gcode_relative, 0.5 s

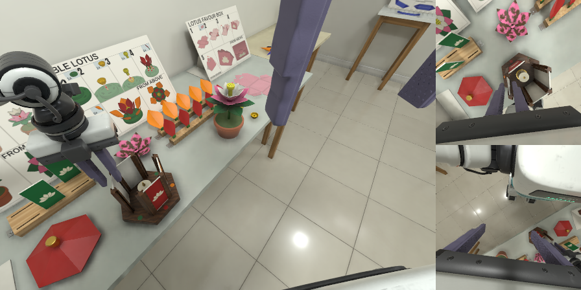R 263 -155 448, 0 0 -100, 0 100 0, 128. L 430 202 150, 0 0 -100, 25 -97 0, 22. Base. Camera 147 -14 543, 65 -12 -75, -18 -98 0

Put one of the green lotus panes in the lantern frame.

T2 G91 G1 X14.8 Y90.2 Z12.1 A-0.1 B0.2 C-27.8 S21.8
